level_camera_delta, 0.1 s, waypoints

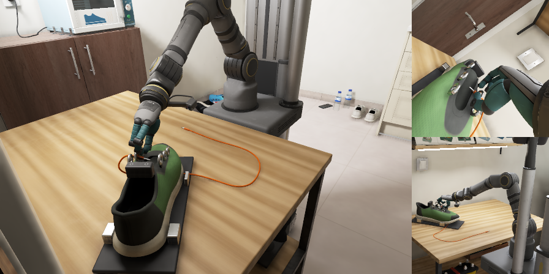R -140 283 444, -22 87 -44, -10 -46 -88, 5, tips 15 27 90, 15 53 92, 6 36 63. Base. Camera 1193, -2 48 87, 100 4 0

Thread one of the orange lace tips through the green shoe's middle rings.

R496506496497501501497t500502499i500498500m500500500 B500500501
